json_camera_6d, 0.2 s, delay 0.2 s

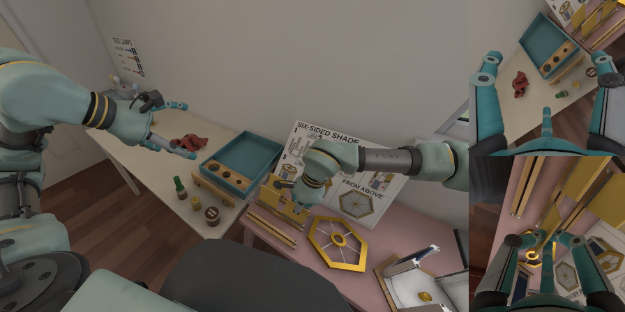R 221 175 536, 3 72 69, 60 -57 56, 0, tips 0 -9 146, 5 4 145, -4 4 146. L -153 -51 410, 50 16 85, 62 62 -48, 142, tips 0 82 147, 71 -41 147, -71 -41 147. Base. Camera 607, 0 -75 -66
{"right": {"position": [0.221, 0.175, 0.536], "rotation": [-0.796, -0.401, 0.454, 0.605, -0.566, 0.560], "gripper": 0.000, "thumb": [0.000, -0.009, 0.146], "index": [0.005, 0.004, 0.145], "middle": [-0.004, 0.004, 0.146]}, "left": {"position": [-0.153, -0.051, 0.410], "rotation": [0.603, -0.769, -0.213, 0.621, 0.620, -0.479], "gripper": 0.142, "thumb": [0.000, 0.082, 0.147], "index": [0.071, -0.041, 0.147], "middle": [-0.071, -0.041, 0.147]}, "base": [0.000, 0.000, 0.000]}

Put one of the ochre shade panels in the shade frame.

{"right": {"position": [0.221, 0.131, 0.496], "rotation": [-0.796, -0.402, 0.453, 0.605, -0.558, 0.568], "gripper": 0.044, "thumb": [0.000, 0.022, 0.122], "index": [-0.030, -0.017, 0.108], "middle": [0.029, -0.018, 0.108]}, "left": {"position": [-0.153, -0.051, 0.410], "rotation": [0.603, -0.769, -0.213, 0.621, 0.620, -0.479], "gripper": 0.142, "thumb": [0.000, 0.082, 0.147], "index": [0.071, -0.041, 0.147], "middle": [-0.071, -0.041, 0.147]}, "base": [0.000, 0.000, 0.000]}
